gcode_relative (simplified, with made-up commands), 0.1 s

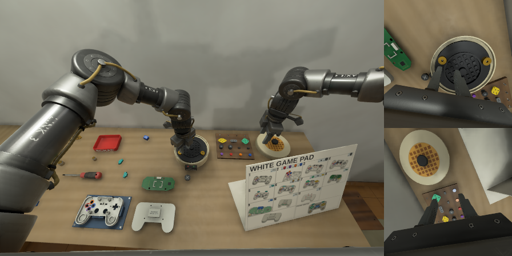R 567 -363 154, 0 0 -100, -99 14 0, 50. L 544 13 100, 0 -1 -100, 71 -70 1, 30. Base. Camera 156 -29 701, 65 1 -76, -1 -100 -2

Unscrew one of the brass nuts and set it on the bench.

T1 G91 G1 X5.1 Y9.3 Z0.4 A0.0 B0.0 C1.0 S50.2
T2 G91 G1 X-0.4 Y0.8 Z0.1
M100 (base) -0.2 0.0 -1.0
